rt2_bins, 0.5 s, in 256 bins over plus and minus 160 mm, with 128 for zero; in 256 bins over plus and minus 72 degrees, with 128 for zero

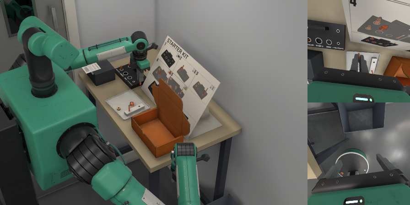R 460 -198 4, 0 0 -100, 0 -100 0, 110. L 636 386 105, -1 0 -100, -6 -100 0, 5. Base. Camera -272 -1095 1436, 42 63 -65, 83 -56 0

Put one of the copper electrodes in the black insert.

0 128 128 128 128 128 128 0 174 191 117 128 128 122 255 128 128 128
